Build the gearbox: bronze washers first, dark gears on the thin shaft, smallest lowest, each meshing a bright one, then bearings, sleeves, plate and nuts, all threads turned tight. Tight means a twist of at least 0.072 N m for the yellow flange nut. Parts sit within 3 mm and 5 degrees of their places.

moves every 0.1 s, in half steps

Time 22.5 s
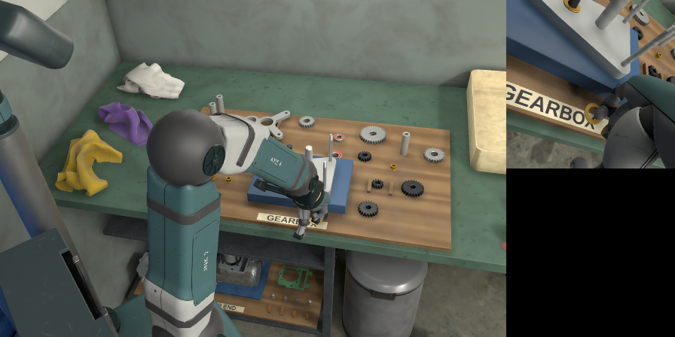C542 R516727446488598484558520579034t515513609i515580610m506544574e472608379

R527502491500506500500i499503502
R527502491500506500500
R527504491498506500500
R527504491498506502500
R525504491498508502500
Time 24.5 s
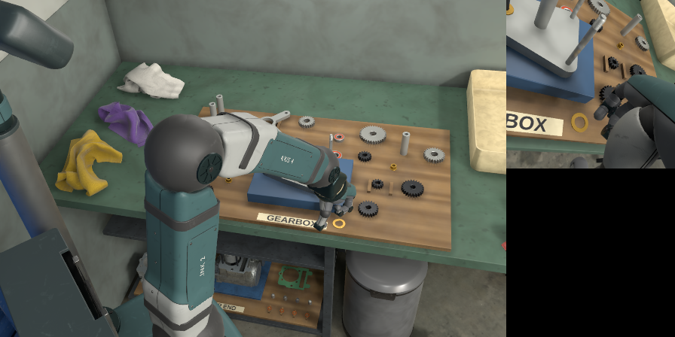C542 R528719445486598489569517570034t515513609i515581611m506544574e471607375

R500500500
R500500500502502500500t501505498i501495497
R506500506510510499500t501506497
R511500513518520497500i501495497
R513504513522524497500t501503499i501497499
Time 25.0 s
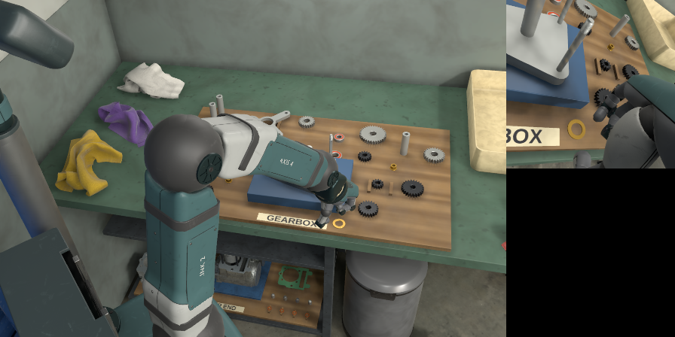C542 R529719447486599499576511565026t516519606i516576608m506544574e471607375

R513512513522524499500t500500499
R513524515522522499500t500502499i500497499m500500498
R511528513520520499500t500499500i500499500m500499500
R508520506512512499500t500502500i500497499m500500498
Rt500499500i500499500m500500501
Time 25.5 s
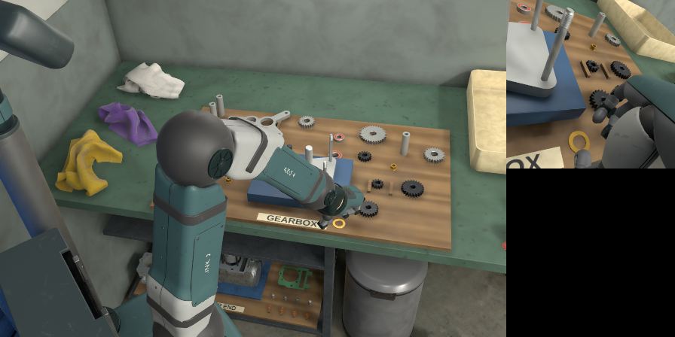C542 R532724450488598517585501553023t516520606i517573607m506544573e474608378

Rt500502500i500497500m500500499
R500498500500500500500t501500501i500501501m500500502
R500500500m500500501
R502504502
R504510504
R504514504
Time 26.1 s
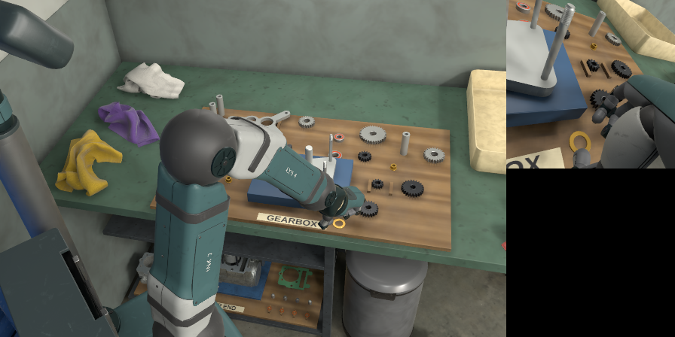C542 R532725451488598517585501553023t517520607i517573608m506544574e475609379

R502518502
R500520500
R500522500
R500518500
R500510500
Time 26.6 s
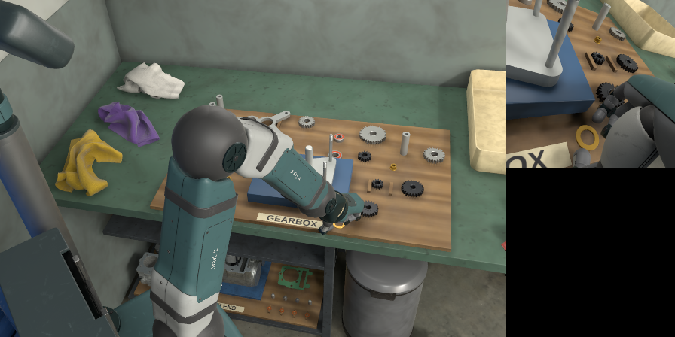C542 R532729451488598517585501553023t517520607i517573608m506544574e478610383

R500504500
Rt499500499
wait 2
Rt500505500i500496500
Rt500504501
Rt501504501i500495501
Rt501503501i501496501
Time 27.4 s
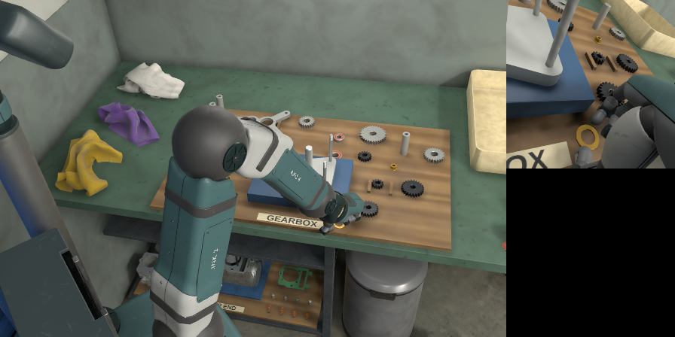C542 R532730451488598517585501553018t516523606i517569607m506544574e479610383

Rt501503500i501495500
Ri501495500
Rt500503500i500495500
Rt500503500i500495500
Rt500501499i500499499
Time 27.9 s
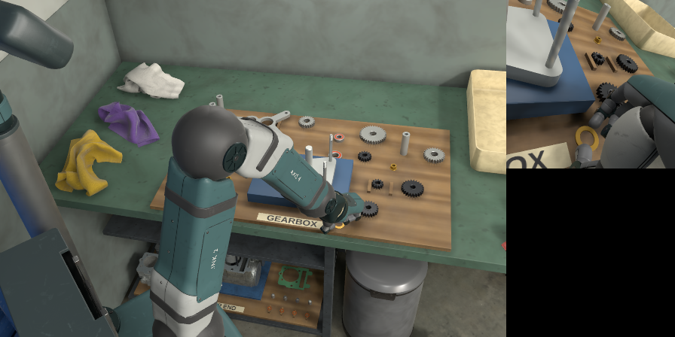C542 R532729451488598517585501553013t517525607i518564608m506544574e479610383

Rt500503498i500497498m500500497
R500500500
R500490500t500502499m500500497
R502482500i501497499m500500497
R504478502t499500499i500498499m500500497
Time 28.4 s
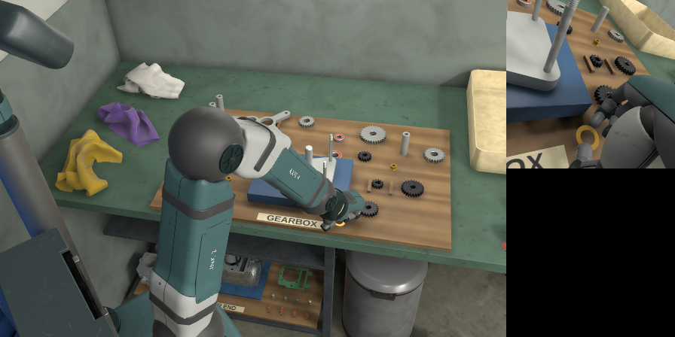C542 R532727451488598517585501553013t518526606i518565608m506544570e478610382

R504472502m500500497
R502460504
R495440510500498500500t500501500i500497499
R489418523500494500500
R484406537500492500500
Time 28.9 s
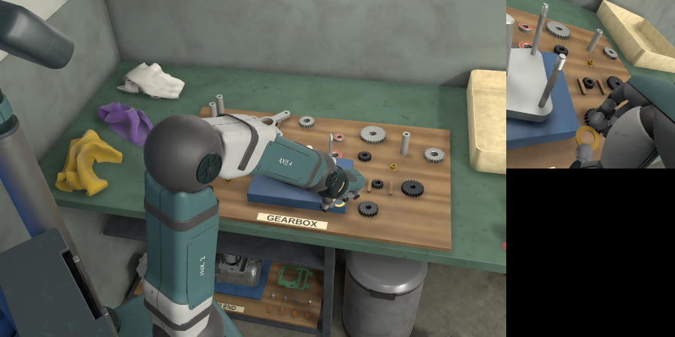C542 R531712455488598516583501555013t517526607i518564608m507544568e471607375

R479400547500490500500
R473408557500488500500
R466424570500484500500
R461452584500482500500t500502499i501497499
R457482596500482502500t500503499i501496499
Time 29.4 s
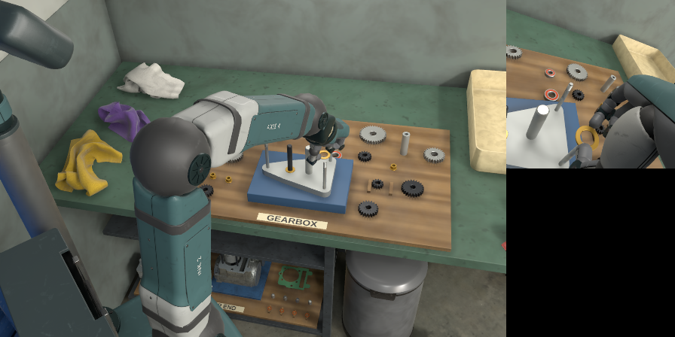C542 R524693472485598514575502566013t517526607i518565608m507544568e468607373

R457506586502484502500m500500499
R466522564502488500500t500503498i501495498m500501498
R478524537
R489514517502498500500t500502498
R496504506t499501499i500496499
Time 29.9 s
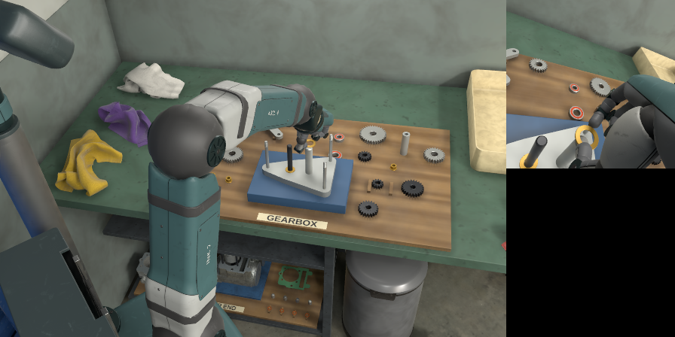C542 R518697483484598514570501571013t518527607i518565608m507545566e471609382

Rm500499501
R500500500500500500500i500496498
R500504498t500501499m500499502
R498512498
R500514498
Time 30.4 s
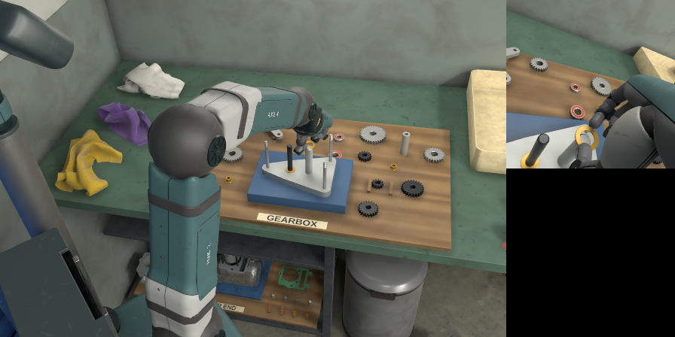C542 R518698483484598514570501572013t517526607i517565608m507543568e471609383

R500508498
R500502498
hold
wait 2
R502500502500498498500
hold
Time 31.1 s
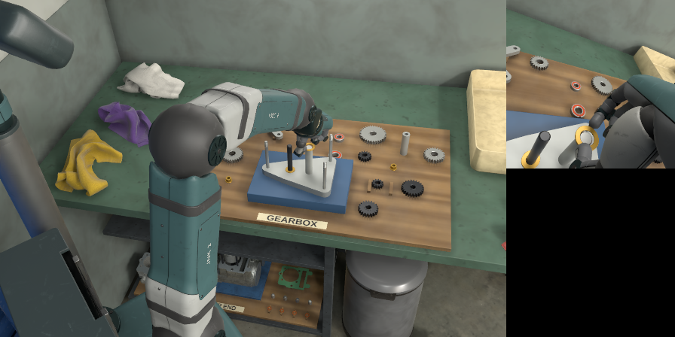C542 R518699483484598514570501572013t517526607i517565608m507543568e471609383

hold
hold
R500502500
R500506500
R500508500
R500506500
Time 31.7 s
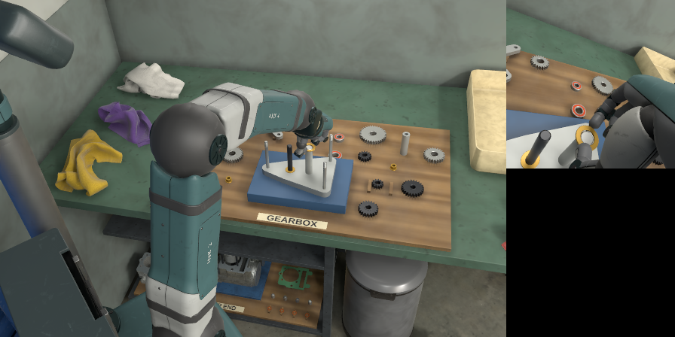C542 R518700483485598514569501572013t518526607i518564608m507543568e472609383

hold
R500504500
Rt499502499
Ri501496499
Rm500501499
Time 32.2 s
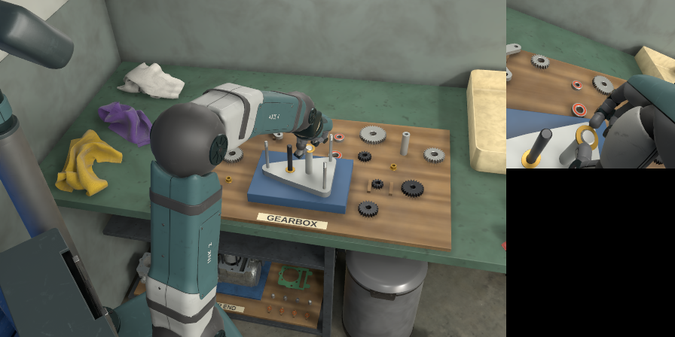C542 R518701483485598514569501572013t517526607i518564608m507543568e472609384

R502500500
R502504500
R502510500m500500501
R500520500
R500530500
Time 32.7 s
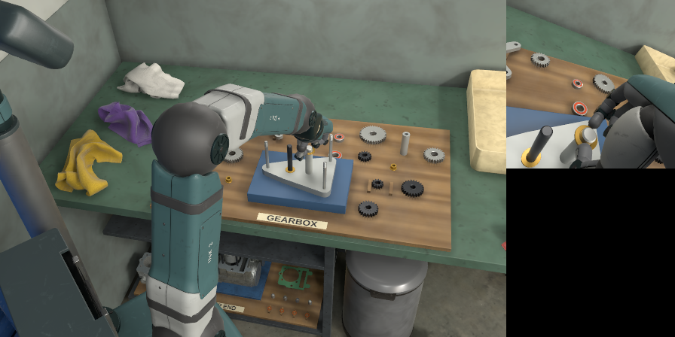C542 R518703483485598514569501572013t517526607i518564608m506544568e472609384

R500542500
R500554500
R500554500
R500548502
R500536502
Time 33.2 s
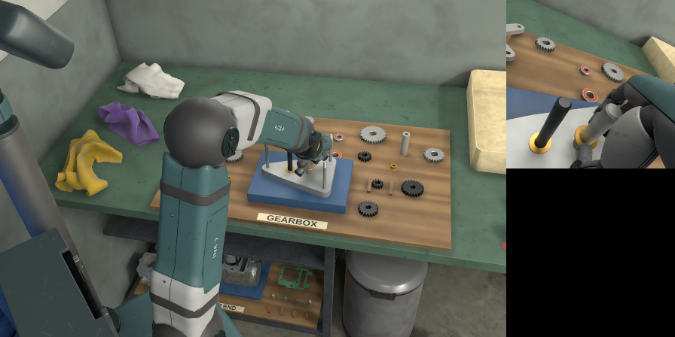C542 R518715483484598514569501572013t517526607i518564608m506544568e475611390

R500524500
R500514500
hold
hold
hold
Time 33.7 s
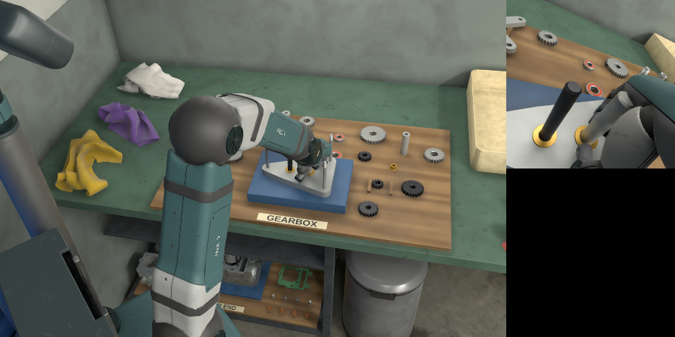C542 R518718483485598514569501572013t517526607i518564609m506544568e476612392

Rt500501499i500498499
R500496502t500501500i500499500
R500484502t500498500i500502500
R500466500t500495501i500505500
R502440498t499494500i499507500m500500502
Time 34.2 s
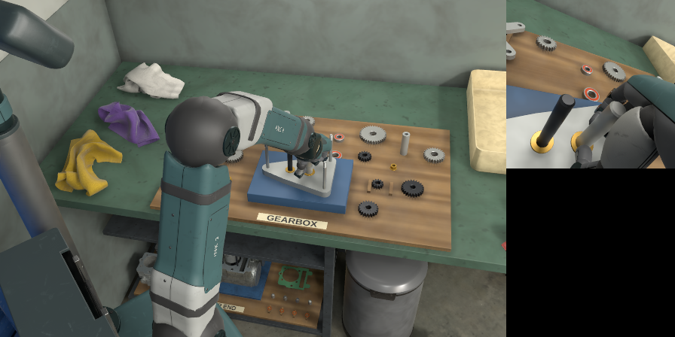C542 R518714483484598514569501572018t516523608i518567609m506544568e475611390

R502418498t500498499i499505499m500499504
R502400500m500499505
R506398498498500500500
R536426494494498496500m500500502
R567464490492498492500
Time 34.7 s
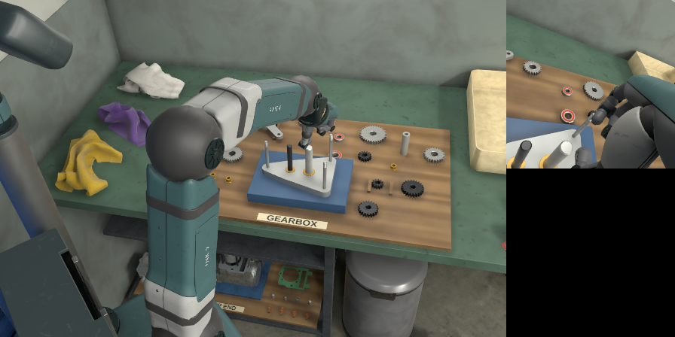C542 R523692482487598512569501573020t516523606i517571608m506543573e471608381

R583516489491496489500m500500501
R585552487491496487500
R583574487493496488500
R577574486493496490500
R549548489
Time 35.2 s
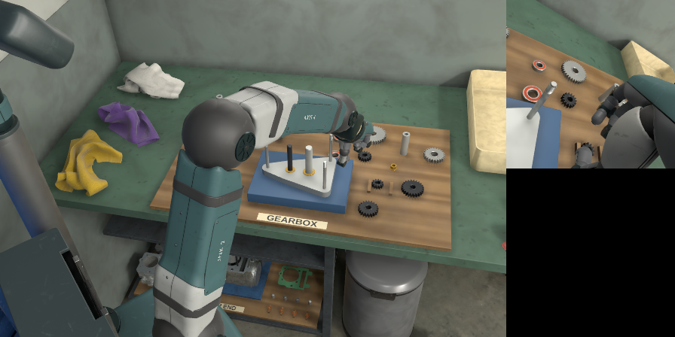C542 R543706479496600504566500575020t516523606i517571608m506543574e481613390

R520518495
R504500496500500498500
hold
R500500498
Rt501498504i500504506m500500504
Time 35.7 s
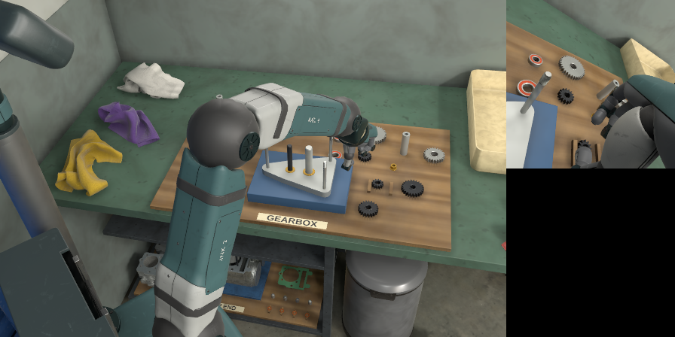C542 R544706479496600504566500575020t516523606i517571608m506543574e482613391

Rt501490513i501514515m499502521
Rt503478517i504526517m498523542
Rt498470512i506528509m499555545
Rt499476505i505517503m501554530
Ri504506500m502542509
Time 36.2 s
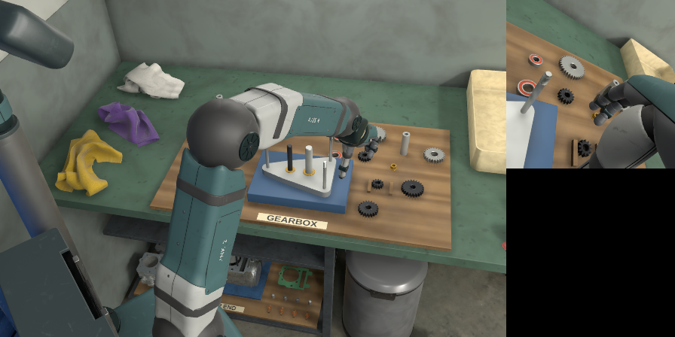C542 R544706479496600504566500575092t516491624i522603625m505593626e482613391

Rt499494499i502503500m502519500
hold
hold
R530532496496498496500t499505501i500494501m500494500
R557560491492496494500t499511501i500488500m500488500
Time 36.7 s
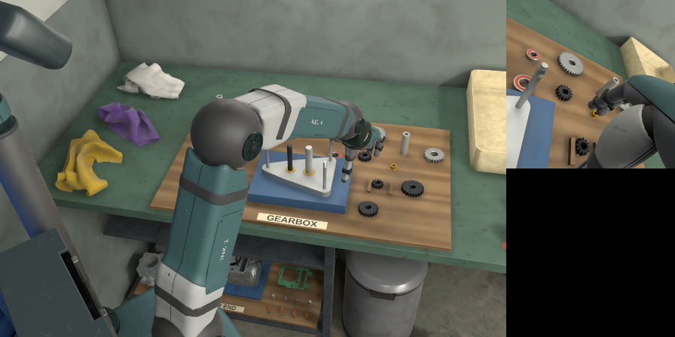C542 R548711478498600502566500575096t516490624i523600626m507602625e484614392

R558566493492496494500t499513501m500488500
R540546494496498494500t500513500i500494499m500488500
R520524493498498496500t500512500i500492499m500488500
R508508496t500503500i500498500m500498500
R502500498t500506500i500494500m500497500
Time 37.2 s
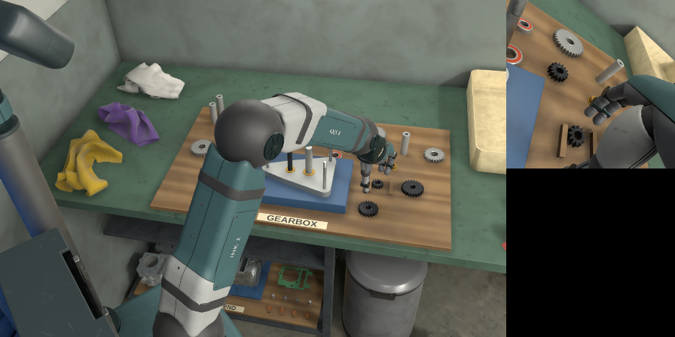C542 R556719477501600499564500577065t515507624i523587625m507586625e491619397

Rt500501500i501500500
Rt500505500i500497500m500496500
Rt500502500i500497500m500497500
R500502500t500504500i500498500
R500512500t500501500
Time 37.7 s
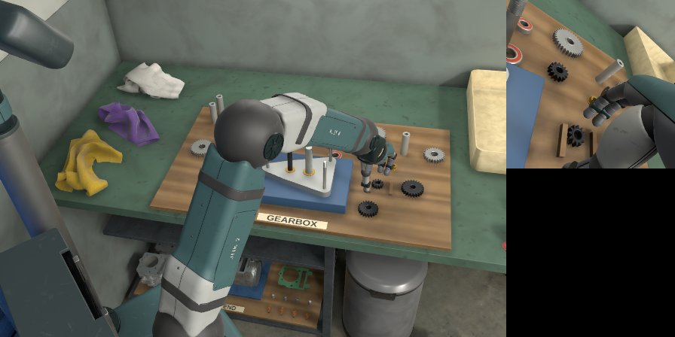C542 R556719477501600499564500577058t515511624i524584625m507584625e491619397

R500524502i500499500
R500526502t500499500
R500524500
R500516498
R500510500
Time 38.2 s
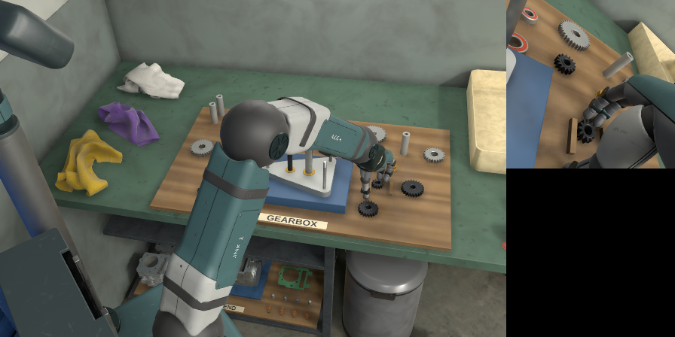C542 R556725477501600499564500577058t515511624i524584625m507584625e492620399

R500504500
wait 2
Rt500505500i500495500m500495500
hold
Rm500495500
Rt500504500i500495500m500495500
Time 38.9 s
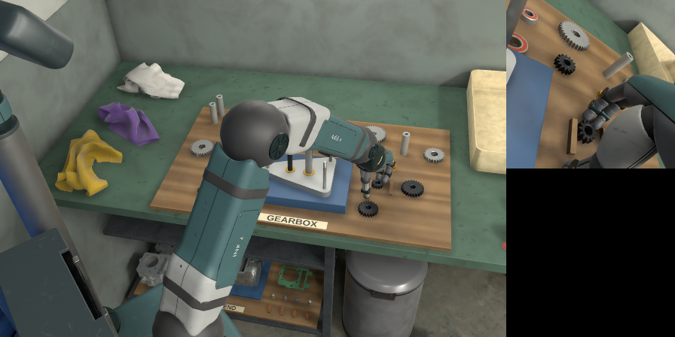C542 R556725477501600499564500577052t515513624i524580625m507580625e492620400

Rt500504500i500495500m500495500
Rt500504500i500495500m500495500
Rt500504500i500495500m499500500
Rt500504500i500495500m500501500
Rt500505500i500495500
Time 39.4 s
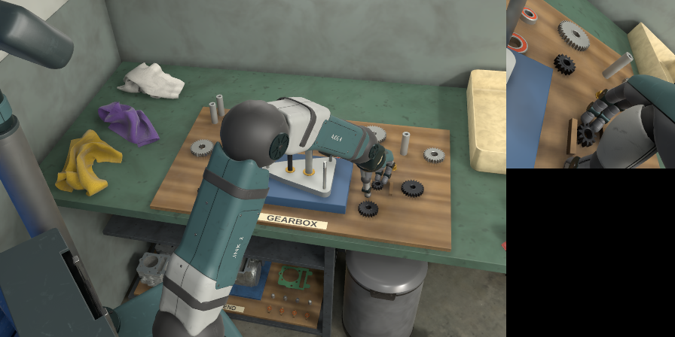C542 R556725477501600499564500577043t515517625i524575626m506576625e492620400

Rt500505500i500494500
Rt500505500i500494500
Rt500505500i500494500
Rt500505500i500494500
Rt500506500i500493500
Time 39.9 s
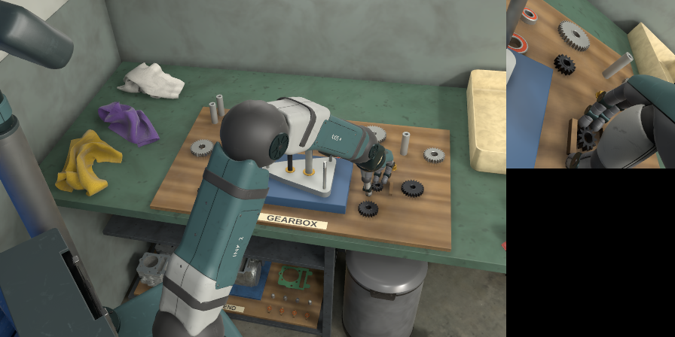C542 R556725477501600499564500577035t515522625i524568626m506576625e492620400

Rt500501500i500493500
Ri500493500
Ri500493499
Ri500492499
Ri500492499
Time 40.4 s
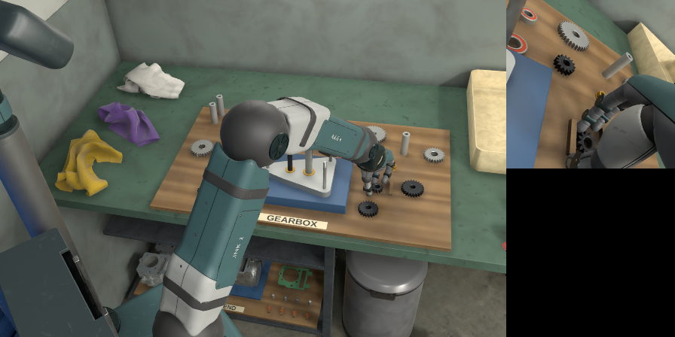C542 R556725477502600499564500577032t515521625i524560626m506576625e492620400

hold
Ri499492499
R496506500t500507498i498495498m500498499
Rt501512498i498494497m500495499
Rt501515497i498492497m500494499
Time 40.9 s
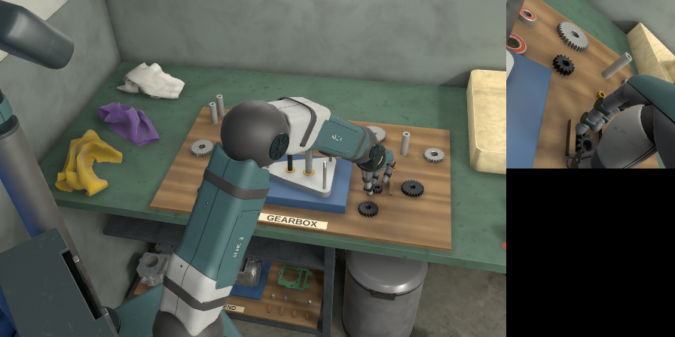C542 R556725477502600499564499577028t514523624i524557626m506574625e492620400

hold
Rt502514497m500497499
hold
hold
hold
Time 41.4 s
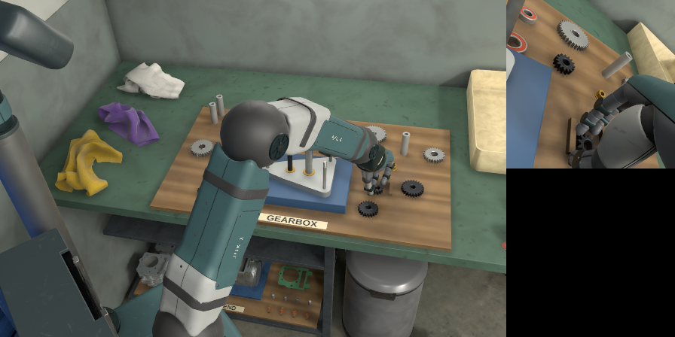C542 R556725477501600499564500577023t514525624i524556626m506569624e492620399

hold
hold
hold
hold
hold
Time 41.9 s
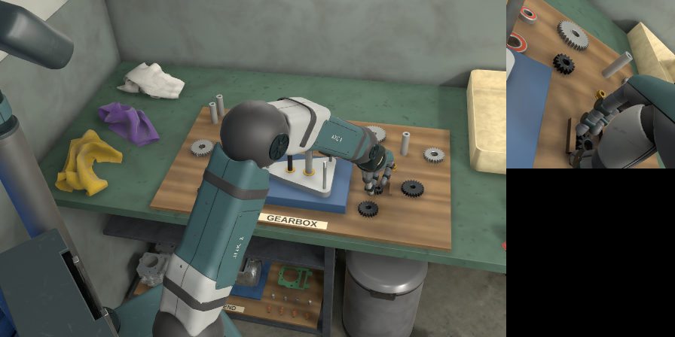C542 R556725477501600499564500577022t513526624i524556626m506569624e492620399

hold
hold
R496496502t504512497i498492497m500498500
R494486502
R492472502t503504499i499492497m500496499
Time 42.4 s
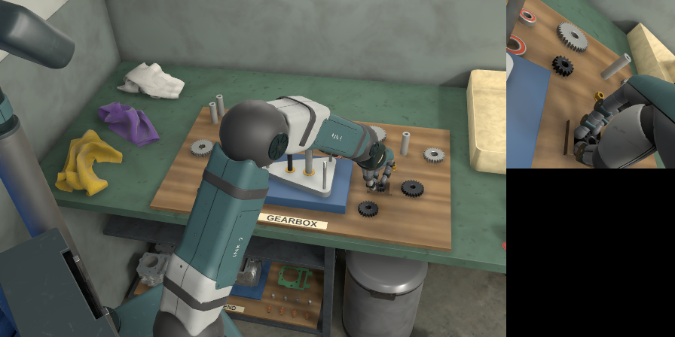C542 R556723477501600499564500577011t515535622i523552625m506570624e492620399

R486460503500498500500t501503500i500495499m500495499
R466442506500494500500t499502500i500498500
R449432509500490500500t500501501i500499501m500500501
R433428510500488500500t500497502i501502501m500499502
R427426514500488500500t501498502i501502501m500498502
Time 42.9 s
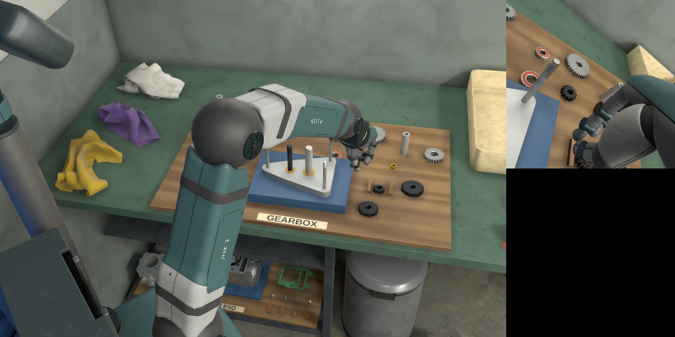C542 R544707479502600499558500581007t515536623i523549625m506566625e484614393

R431432514500488500500t500500502m500497501
R457460510t500503501m500495500
Rt500504500m500494500
Rt500506500
Rt500505500m500495500
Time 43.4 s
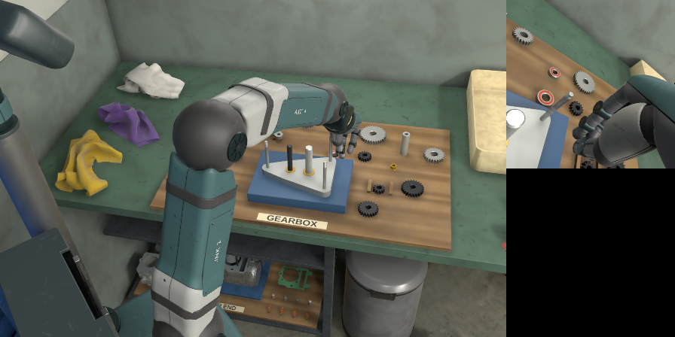C542 R537700481502600499555500584000t515539625i524550626m506559626e478611388

R498500500500500500500t500505500m500494500
R500500500m500494500
R512506501502502498500t500489500i500512500m500507500
R538518500506506496500t501480500i501523500m500516499
R560532499512512493500t500473500i501529501m500522500
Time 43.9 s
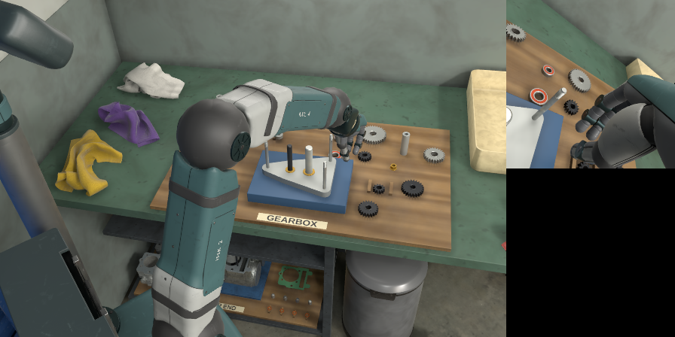C542 R542702481503600502557496582021t515529625i525566626m507565625e479612389

R576540500515514491500i499516500m500519500
R578544498515514491500i499510499
R578544498515514489500i499503499
R568540498513512491500
R550534499510508493500
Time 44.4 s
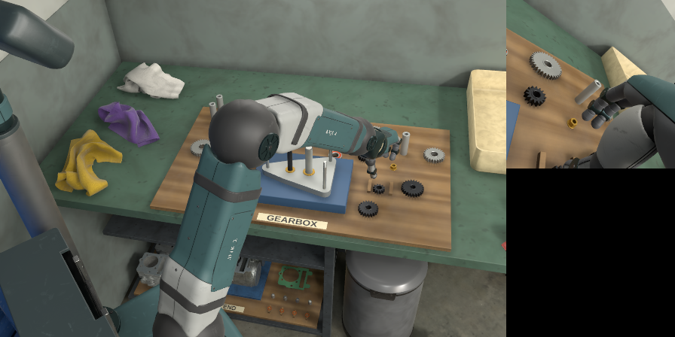C542 R561713482512598514565482573052t515514625i524580626m507580625e489617395

R532524498506504494500
R514512497
R504502498
hold
hold
R500512500
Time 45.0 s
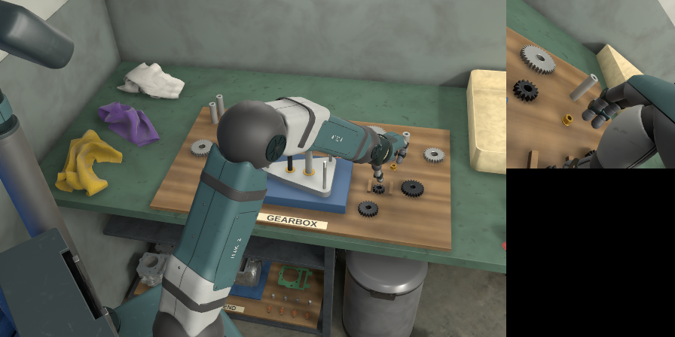C542 R563715482514598515566479572052t515514625i524580626m507580625e491619397

R500524500
R502526500
R500520500
R500514500
R500512498
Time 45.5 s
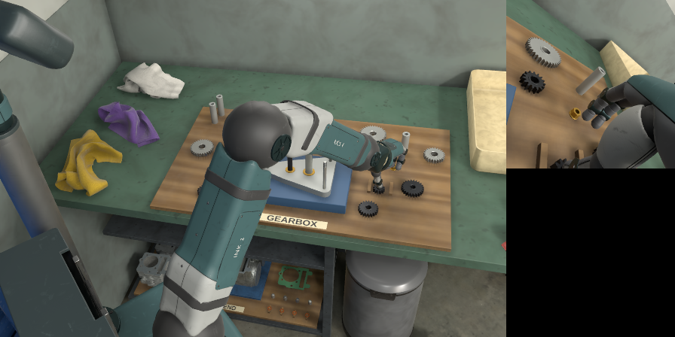C542 R563721482514598515566479572052t515514625i524580626m507580625e493621399

R502506492502502500500
R503502482500504500500
R503502476500504500500
R505502474500504500500t500498499
R506502472500504500500
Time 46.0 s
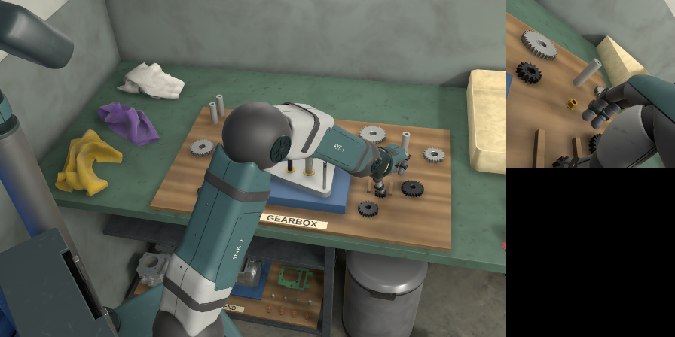C542 R564721477514598515568479570050t516515625i524580626m507580625e493620397

R506502472500504500500
R506502472500504500500t499497500
R506502472500504500500
R506500472500504500500
R504502472500504500500
